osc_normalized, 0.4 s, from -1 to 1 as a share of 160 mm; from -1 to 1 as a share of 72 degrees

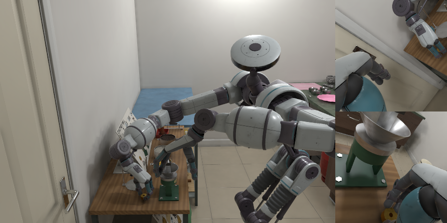R 761 182 828, -1 -1 -100, -69 72 0, 22, tips 22 36 153, 34 78 154, 9 79 155. L 634 430 1078, 10 25 -96, -91 42 1, 119, tips 22 13 151, 30 -130 153, 6 -130 155. Base. Camera 791 1395 1683, -13 -93 -33, -99 15 -3

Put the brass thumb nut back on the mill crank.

[0.004, -0.006, 0.516, 0.001, 0.000, 0.110, 0.89, 0.000, 0.008, -0.007, 0.000, 0.000, 0.000, -0.004, -0.006, -0.005, 0.000, 0.000, 0.000, 0.000, 0.000, 0.000, -0.99, 0.000, 0.000, 0.000, 0.000, 0.000, 0.000, 0.000, 0.000, 0.000, 0.000, 0.000, 0.000]
